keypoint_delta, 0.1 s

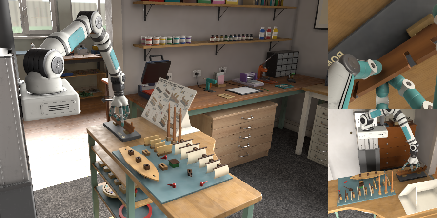R -250 620 1679, 3 100 3, 85 -5 53, 13, tips 0 -15 145, 93 -30 143, 9 11 146, -9 11 146, -93 -30 143. Base. Camera 703, 0 31 95, 100 -2 0

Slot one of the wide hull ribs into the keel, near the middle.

R500500500496500498504500503t500497501i513496492m500502501r499502500l485495490
